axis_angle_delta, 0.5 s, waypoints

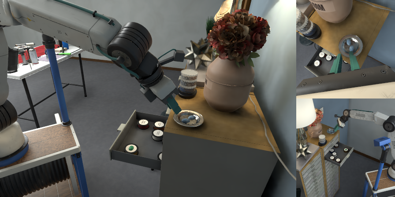R 703 491 232, 6 57 -82, 100 -7 3, 23. Camera 1087 184 519, -76 44 -47, 49 87 2

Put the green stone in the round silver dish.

position: -8.7 -6.9 -7.2; rotation: -0.65 -0.26 0.71 33.5; gripper: 2.7
